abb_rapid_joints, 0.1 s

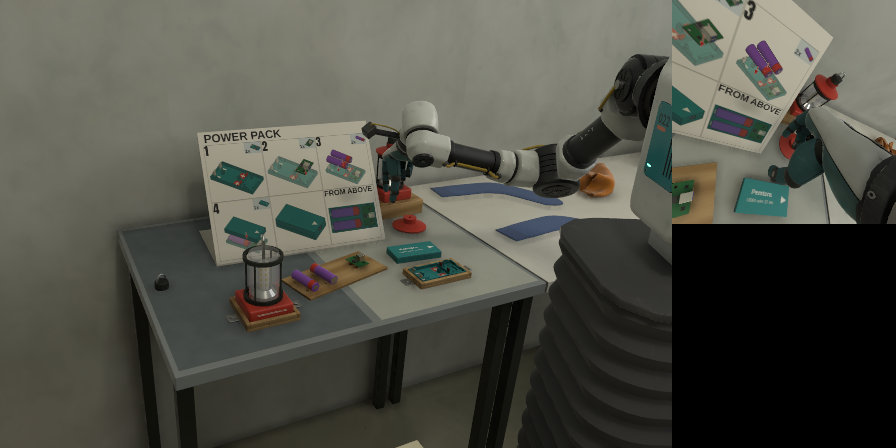R joints 4 46 107 10 -102 86, 392 -528 140, 5 1 -100, 15 -99 0, 33, tips 15 14 124, 15 80 125, 6 43 75, -10 40 66, -22 39 60. Torso joints 381. Base. Camera 543 804 658, -2 -91 -41, -100 0 4
MoveAbsJ [3.6,46.0,107.2,9.7,-101.7,86.1], vmax, fine, tool0;
g_MoveTo 33.3;
Set_thumb [15.1,13.5,124.1];
Set_index [15.1,80.1,125.5];
Set_middle [5.9,43.5,74.6];
Set_ring [-9.8,40.1,66.0];
Set_little [-21.6,39.1,59.8];
Set_torso [381.1];
Set_base [0.0,0.0,0.0];

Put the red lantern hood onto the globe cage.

MoveAbsJ [-7.6,60.2,105.6,22.6,-94.9,100.6], vmax, fine, tool0;
g_MoveTo 33.6;
Set_thumb [14.9,13.5,124.1];
Set_index [15.0,79.4,125.6];
Set_middle [6.0,43.5,74.8];
Set_ring [-9.9,40.5,66.3];
Set_little [-21.3,38.3,59.8];
Set_base [0.1,0.0,0.0];
